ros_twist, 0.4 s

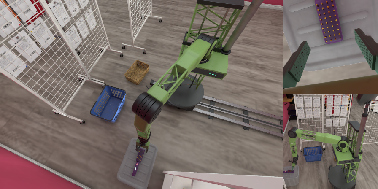R 835 -234 338, 35 0 -94, -1 -100 0, 87. Camera 971 -133 1636, -46 -20 -87, -34 94 -4

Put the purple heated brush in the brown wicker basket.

twist: {linear: {x: 0.123, y: 0.000, z: -0.071}, angular: {x: 0.00, y: 0.00, z: 0.00}}
gripper: {position: 0.079}
